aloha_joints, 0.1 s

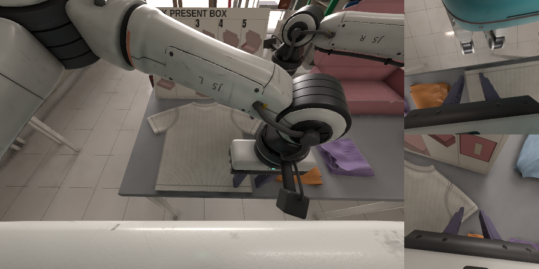R joints 102 41 -103 94 -81 84 -134, 493 -205 842, 0 0 -100, 11 -99 0, 46. L joints 105 -10 -97 103 -77 78 -70, 255 -115 843, 0 1 -100, 2 100 1, 46. Torso joints 260. Base. Head 0 55. Camera 142 0 1218, 57 0 -82, 0 -100 0
[1.836, -0.182, -1.686, 1.790, -1.345, 1.364, -1.228, 0.36, 1.777, 0.710, -1.804, 1.644, -1.420, 1.464, -2.339, 0.36, 0.260, 0.000, 0.000, 0.000, -0.001, 0.960]

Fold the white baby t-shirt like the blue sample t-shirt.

[1.833, -0.186, -1.686, 1.789, -1.352, 1.356, -1.233, 0.36, 1.776, 0.709, -1.804, 1.642, -1.422, 1.462, -2.339, 0.36, 0.260, 0.000, 0.000, 0.000, 0.000, 0.960]
